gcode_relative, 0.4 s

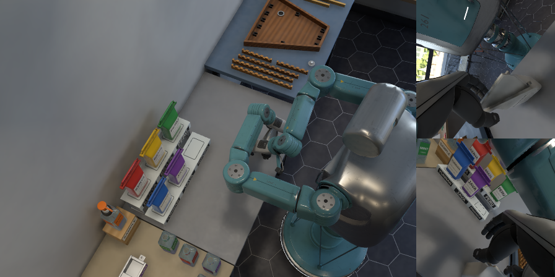R 385 153 209, 4 -13 -99, 96 29 0, 36, tips 15 22 124, 21 72 125, 4 73 125. L 432 -17 145, 35 -30 -89, 89 40 22, 47, tips 15 -16 124, 21 -77 126, 4 -77 125. Base. Camera 32 708 1641, 34 -30 -89, -74 -67 -6

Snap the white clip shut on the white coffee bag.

T1 G91 G1 X0.0 Y0.0 Z0.0 A0.0 B0.0 C0.0 S35.9
T2 G91 G1 X0.8 Y-1.8 Z-1.9 A0.0 B0.0 C0.0 S35.9
T2 M100 (thumb) -0.2 -5.1 0.2
T2 M100 (index) -0.5 4.3 0.2
T2 M100 (middle) 0.0 5.1 0.0
